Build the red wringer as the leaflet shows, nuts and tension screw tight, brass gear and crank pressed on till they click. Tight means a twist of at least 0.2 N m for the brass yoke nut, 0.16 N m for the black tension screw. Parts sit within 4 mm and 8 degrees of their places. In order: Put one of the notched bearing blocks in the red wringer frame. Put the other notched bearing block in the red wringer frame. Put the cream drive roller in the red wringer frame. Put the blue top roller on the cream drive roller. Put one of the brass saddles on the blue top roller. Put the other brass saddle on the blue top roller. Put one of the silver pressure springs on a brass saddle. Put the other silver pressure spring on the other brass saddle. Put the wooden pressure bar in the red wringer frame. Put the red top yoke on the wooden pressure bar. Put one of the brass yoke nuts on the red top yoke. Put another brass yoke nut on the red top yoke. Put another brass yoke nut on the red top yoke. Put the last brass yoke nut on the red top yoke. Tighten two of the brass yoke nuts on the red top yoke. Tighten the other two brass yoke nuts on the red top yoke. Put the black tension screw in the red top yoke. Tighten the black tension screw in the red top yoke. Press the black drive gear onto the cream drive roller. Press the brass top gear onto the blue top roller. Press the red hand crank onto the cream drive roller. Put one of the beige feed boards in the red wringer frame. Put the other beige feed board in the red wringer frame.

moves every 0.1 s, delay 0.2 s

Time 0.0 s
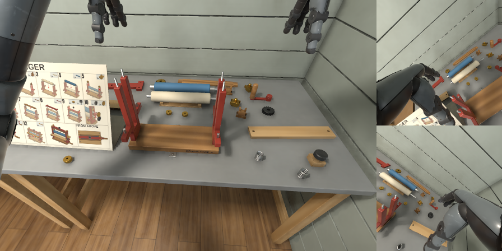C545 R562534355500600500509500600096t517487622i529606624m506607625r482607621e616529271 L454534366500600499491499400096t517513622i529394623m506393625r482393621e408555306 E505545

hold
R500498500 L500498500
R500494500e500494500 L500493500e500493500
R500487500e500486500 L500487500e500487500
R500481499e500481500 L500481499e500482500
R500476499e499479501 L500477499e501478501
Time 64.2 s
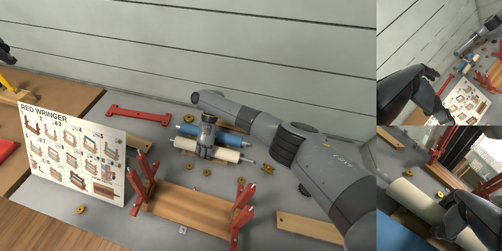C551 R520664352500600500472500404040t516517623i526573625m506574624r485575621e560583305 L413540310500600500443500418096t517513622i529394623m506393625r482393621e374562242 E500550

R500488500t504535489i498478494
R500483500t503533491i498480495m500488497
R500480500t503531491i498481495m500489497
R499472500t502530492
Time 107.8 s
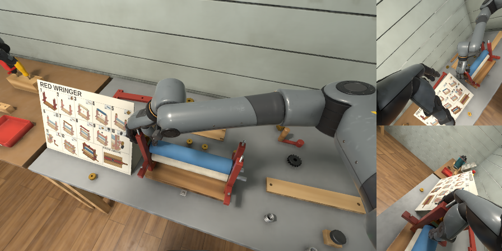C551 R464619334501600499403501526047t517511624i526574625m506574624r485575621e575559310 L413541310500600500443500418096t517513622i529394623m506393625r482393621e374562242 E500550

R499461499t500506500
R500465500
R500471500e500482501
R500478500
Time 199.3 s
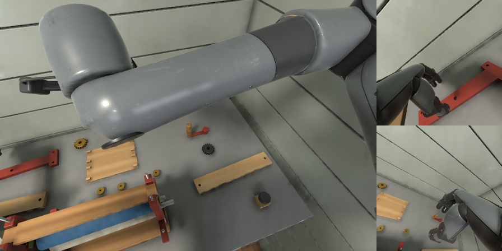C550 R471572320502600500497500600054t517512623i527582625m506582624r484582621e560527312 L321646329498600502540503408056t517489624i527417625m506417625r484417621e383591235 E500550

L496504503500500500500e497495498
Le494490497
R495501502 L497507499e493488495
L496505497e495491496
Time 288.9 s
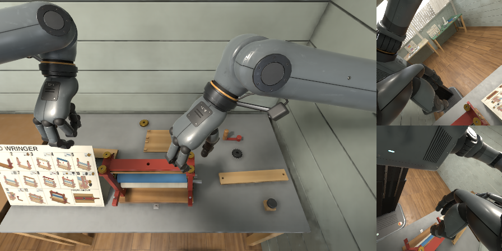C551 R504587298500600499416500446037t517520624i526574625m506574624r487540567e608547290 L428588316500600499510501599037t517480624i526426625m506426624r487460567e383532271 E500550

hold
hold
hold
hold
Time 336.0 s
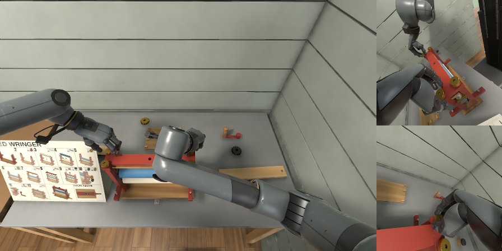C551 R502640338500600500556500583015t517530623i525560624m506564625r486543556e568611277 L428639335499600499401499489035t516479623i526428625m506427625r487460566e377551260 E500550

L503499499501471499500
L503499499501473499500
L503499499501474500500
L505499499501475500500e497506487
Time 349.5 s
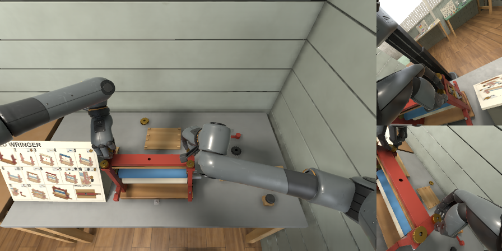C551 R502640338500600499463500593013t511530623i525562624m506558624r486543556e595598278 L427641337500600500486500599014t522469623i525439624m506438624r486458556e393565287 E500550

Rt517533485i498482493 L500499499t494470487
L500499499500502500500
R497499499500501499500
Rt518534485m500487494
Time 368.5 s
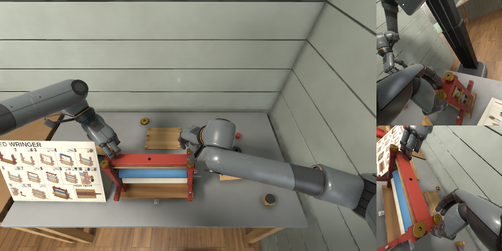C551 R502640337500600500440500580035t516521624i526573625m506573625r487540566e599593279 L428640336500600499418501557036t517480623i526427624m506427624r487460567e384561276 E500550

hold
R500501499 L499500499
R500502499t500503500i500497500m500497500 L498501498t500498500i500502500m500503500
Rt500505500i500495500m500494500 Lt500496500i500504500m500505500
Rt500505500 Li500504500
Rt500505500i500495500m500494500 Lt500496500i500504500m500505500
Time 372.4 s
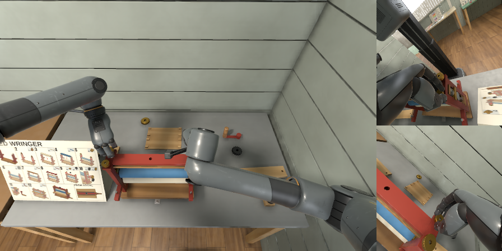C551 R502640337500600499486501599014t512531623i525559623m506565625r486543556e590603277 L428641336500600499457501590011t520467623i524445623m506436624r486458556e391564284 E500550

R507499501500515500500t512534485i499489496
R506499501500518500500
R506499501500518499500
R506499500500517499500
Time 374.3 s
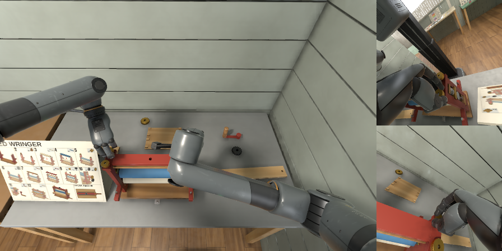C551 R502640337499600500523500597010t521534623i524557623m506565626r486543556e579609276 L428641336500600500458500591022t519473623i525438624m506431624r487458557e391564284 E500550

R508500499 Li500498500m500502500r500501505
Lt499500501r500501505
Rt499529487 L503498499i500503501
Lr500500502
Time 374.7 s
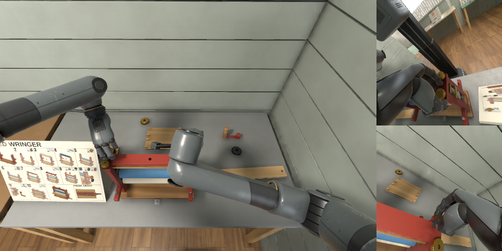C551 R502640337499600500523500597010t520534623i524557623m506565626r486543556e579609276 L428641336500600500458500591037t517479623i526426624m506426624r487460564e391564284 E500550

L503497499i500501500
L502495498
L501493498500498500500
L502495499500494500500e497494498
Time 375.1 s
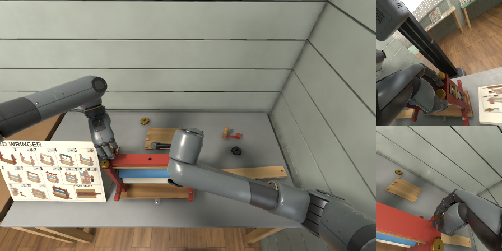C551 R502640337499600500523500597011t520534623i524557623m506565626r486543556e579609276 L428640336500600500457500591035t517479624i526428625m506427624r487460566e391564284 E500550

Rt498529486i500492496m500475486 L503498499500488500500
L503499499500481501500
L503499498500477500500
L503498498500479500500
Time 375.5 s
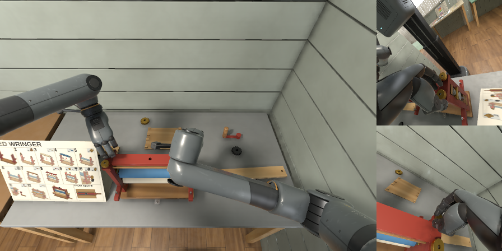C551 R502640337499600500523500597011t519534623i524557623m506565625r486543556e579609276 L428639336500600500446500584035t517479624i526428624m506427624r487460566e390562282 E500550

L503499498500485500500
L503501499500492500500
Rt497529487i500492497 L503504499
hold
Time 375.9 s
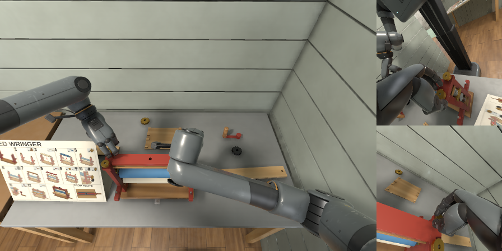C551 R502640337499600500523500597011t519534623i524557623m506565625r486543556e579609276 L428639336500600499424501565035t517479624i526428624m506427624r487460566e386561278 E500550

hold
hold
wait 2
L505498499
L506497498
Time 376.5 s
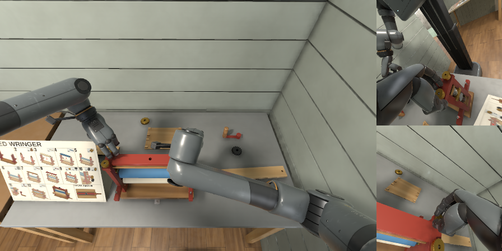C551 R502640337499600500523500597011t518534623i524557623m506565625r486543556e579609276 L428640336500600499424501565035t517479624i526428624m506427624r487460566e386561278 E500550

hold
Rt496529487i500493498m500474486
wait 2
L503500499
L503501499t500497500i500502500m500502500
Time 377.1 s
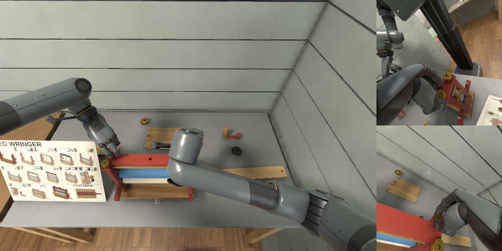C551 R502640337499600500524500597011t518534623i524557623m506565625r486543556e579609276 L429640336500600499424501565035t517479624i526428624m506427624r487460566e386561277 E500550

Lt500495500i500504500m500504500
Lt500495500m500504500
Lt500495500i500504500m500504500
Lt500495500i500504500m500504500
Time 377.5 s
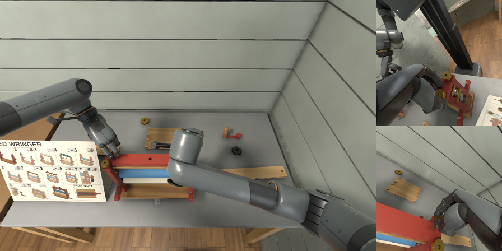C551 R502640337499600500524500597011t518534623i524557623m506565625r486543556e579609276 L429641336500600499424501565028t517475624i526431624m506430624r487460566e386562278 E500550

Li500504500m500504500
Lt500501499i500504500m500504500
Li500504500m500504500
Rt495529487m500474485 L504499499i500504500m500499500
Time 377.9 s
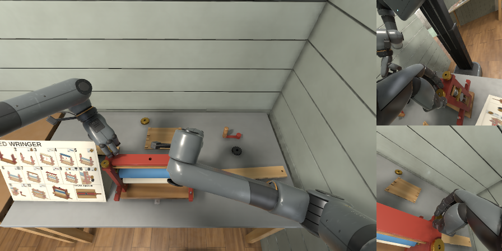C551 R502640337499600500524500597011t518534623i524557623m506565625r486543556e579609276 L429641336500600499424501565022t517473624i525436624m506435624r487460566e386562278 E500550

Li500504500m500499500
Li500504500
Lt501495499i500502499m500503499
Lt501486497i500506498m500507498r500500497
Lt502484496i500507497m500508497
Lt502484496i499508497m500508497r500500497
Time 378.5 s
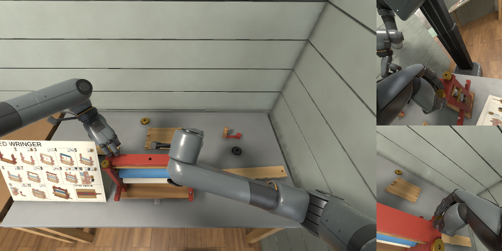C551 R502640337499600500524500597011t517534623i524557623m506565625r486543556e579609276 L429641336500600499424501565021t517474623i525439625m506435624r487460566e386562278 E500550

L503498499t502481494i499510496m500509496r500500497
L503498499501501500500t502478493i499511496m500511496r500500497
Rt495529487i500494498m500473485 L503498499501506500500
L503498499500511501500t503477493i499511496m500511496r500500497
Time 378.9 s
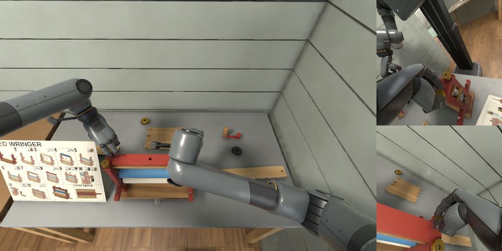C551 R502640337499600500524500597011t517534623i524557623m506565625r486543556e579609276 L429641336500600500425501566016t517471623i525440624m506437624r487460562e386562278 E500550

L503498499500513501500
L503498499500512501500
L503498499500508500500t501477492i499513496m500512495r500499498
Lt501473490i499514495m500513494
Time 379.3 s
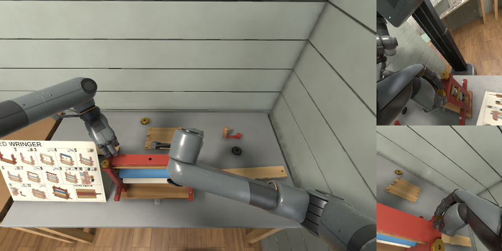C551 R502640337499600500524500597011t517533623i524557623m506565625r486543556e578609276 L429641336500600500437500578016t519471623i525440624m506437624r487460559e388563280 E500550

Lt501470488i499516494m500515493
L503498499500500501500t501469486i499517493m500516492r500499499
hold
L503498499500501501500r500499499
L504498499500506500500
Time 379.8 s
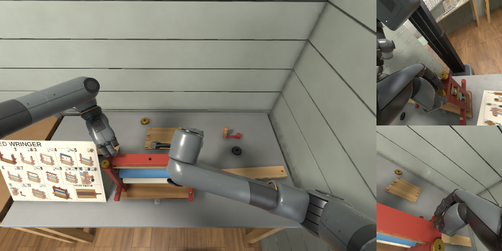C551 R502640337499600500524500597011t517533623i524557623m506565625r486543556e579609276 L429641336500600500439501580015t519470623i525440624m506437624r487458557e389563281 E500550

L505498500500511500500e506498509
L507498501501513501500t500470487e507499510
L508498501501514501500
L508498501500515500500
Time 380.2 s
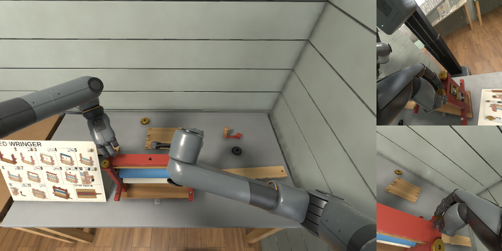C551 R502640337499600500524500597011t517534623i524557623m506565625r486543556e579609276 L429641336500600499448501586014t520469623i525440624m506438624r486458557e390563283 E500550

L507498500500514500500t496470487m500514494
Rt494528487i500495498m500473484 L507498500501508500500
L507498501501503500500
Lt493470487
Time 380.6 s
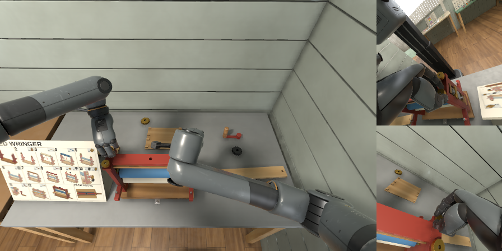C551 R502640337499600500524500597011t517533623i524557623m506565625r486543556e579609276 L429641336500600499465501594014t523469623i525439624m506440623r486458557e393564286 E500550

hold
R509500499 L507498501500503500500
L508498501500508500500
L509498501501514500500t491470487
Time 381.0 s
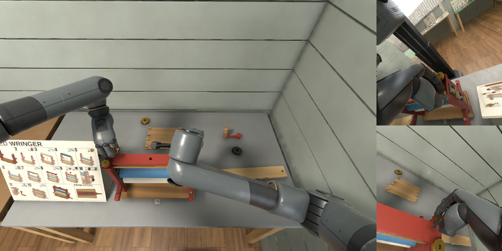C551 R502640338499600500524500597011t516534623i524557623m506566625r486543556e579609276 L429641337500600499466501594014t523469623i525439624m506440624r486458557e393564286 E500550

L510498500501517500500
L511498500500518500500
L511498500500518499500
L512498499501517499500t489471487
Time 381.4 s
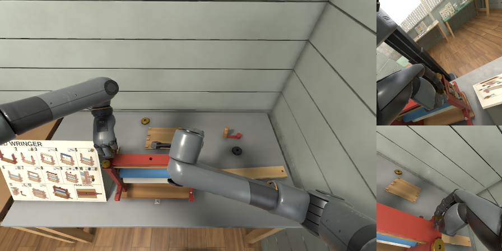C551 R502640337500600500524500597011t516533623i524557623m506566625r486543556e579609276 L429641337499600499488501599013t523469623i525439624m506440624r486458557e396564288 E500550

L513498499501511500500
hold
Lt487471486m500514493
hold
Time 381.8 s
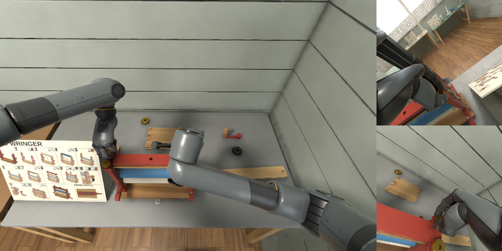C551 R502640337500600500524500597011t516533623i524557623m506565625r486543556e580609276 L429641337499600499501501600012t523468623i525440624m506439624r486458557e397565289 E500550

Rt497522491i500497498m500478489 Lt493478491i499512495m500511495
R509499499t498508498i500499500m500492497 Lt496493498i500504499m500504499
Rt500499500i500501500m500501500 L513497499t500501500i500499500m500499500
Ri500501500m500501500 Lt499502500i500499500
Rt499498500i500502500m500502500 Lt498502500i500499500m500498500
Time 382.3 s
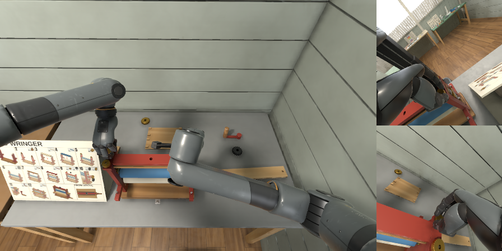C551 R503640337500600500524500597013t516533623i525558623m506566625r486543556e580609276 L430641337499600499502501600013t525469623i525439624m506439624r486458557e397565289 E500550

Rt499498500i500502500m500502500 Lt497502500i500500499m500497500
Rt499494499i501506500m500505499r500499502 Lt497503500i500496499m500494500r500501502
R507500499t500489500i501513500m500507499r500499505 L502499499t494508500i501491499m500491500r500501505
Rt500489500i501513500m500504499r500497507 Lt493509500i501490499r500501505
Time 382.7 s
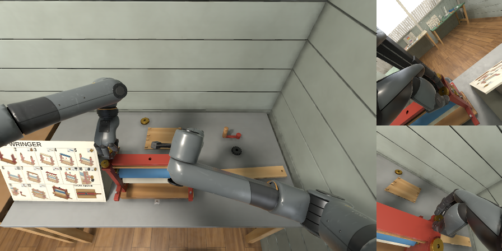C551 R502640338500600500524500597022t517528623i525563624m506569625r486543557e579609276 L431640337500600500503500600022t524473623i525434625m506435624r487458557e396565289 E500550

R500500499t500493501r500498507 L499500499t495505500i501494500m500495500r500501506
R497500500t500499500i500503501r500499505e500497504 Li500499501r500501505
Ri500499500r500500503 L497500499r500501504
R499500500i500498500r500500502 Lr500500503
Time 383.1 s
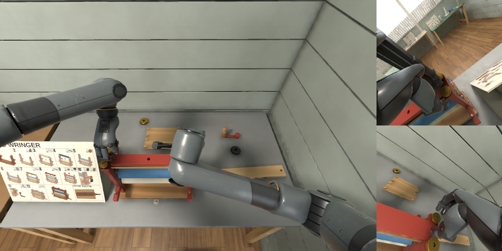C551 R502640337500600500524500597040t516518624i526575624m506574625r487540565e578609277 L430640337500600500503500600038t517480623i526425624m506428624r487459564e395565289 E500550

L501499500i500501500m500499501
R501498500 L502498500r500500501
R501492500 L501492500
R501486499 L500486499
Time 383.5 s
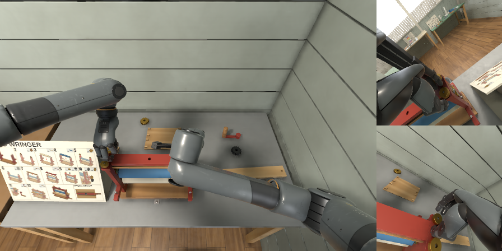C551 R502640337500600500524500597037t516520623i526573624m506574625r487540567e578608277 L430640336500600500503500600037t517480623i526427625m506427624r487460566e395565289 E500550

R500486494 L499486494
R500489487 L499489487e491489493
R499493478 L497493479
R499497473 L496497473
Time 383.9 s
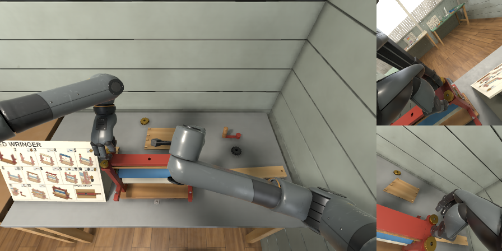C551 R502635336500600500524500597037t516520623i526573624m506574625r487540567e578608277 L430635335500600500503500600037t517480623i526427625m506426625r487460567e393562288 E500550

R499499476 L496500475
R499500482 L497500482
R500501491 L499500491
R500501498
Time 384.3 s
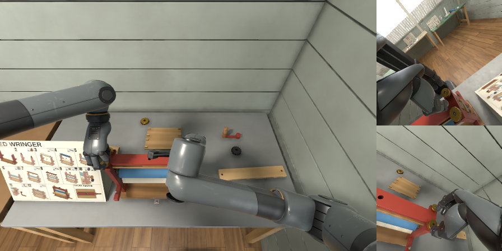C550 R502633325500600500524500597037t516520623i526573624m506574625r487540567e579611273 L428634324500600500503500600037t517480623i526427625m506426625r487460567e386558281 E500550

hold
hold
hold
hold
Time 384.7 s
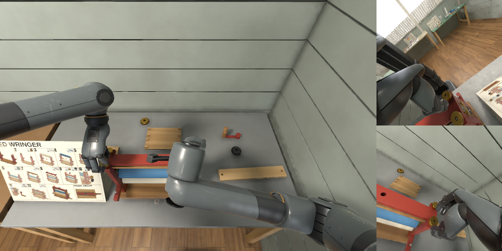C551 R502634324500600500524500597037t516520623i526573624m506574625r487540567e579611272 L428634323500600500503500600037t517480623i526427625m506426625r487460567e386558280 E500550

L499501500
R500500499 L497501500
L497501500
hold
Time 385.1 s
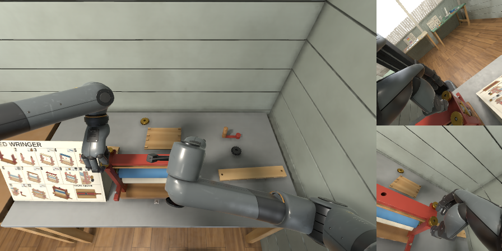C551 R502634324500600500524500597037t516520623i526573624m506574625r487540567e579611273 L428634323500600500503500600037t517480623i526427625m506426625r487460567e386558280 E500550

hold
hold
Le500505499
Le500515496
Le500520494
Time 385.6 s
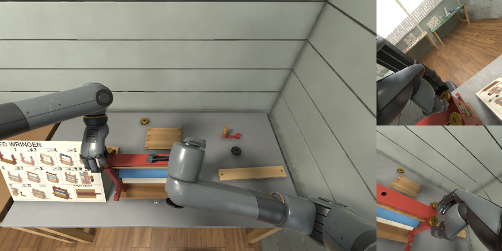C551 R502634324500600500524500597037t516520623i526573624m506574625r487540567e579611273 L427634323500600500503500600037t517480623i526427625m506426625r487460567e386559280 E500550

Le500521492
Le502522493
Le503518496
hold
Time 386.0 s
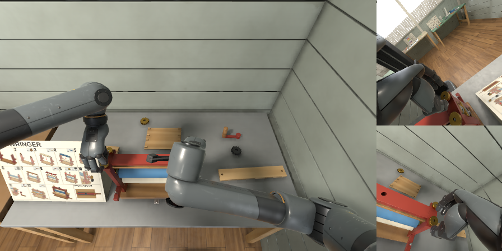C551 R502633324500600500524500597037t516520623i526573624m506574625r487540567e579611273 L427634323500600500503500600037t517480623i526427625m506426625r487460567e386568276 E500550

hold
hold
R500500500500490500500t501501500m500499500e513493503 L499500499500490500500t500499500i500502499m500502499e497494498
R500501501500478500500t501506499i500498500m500497499r500500499 L498500499500478500500t500495500i500504499m500504499r500500499
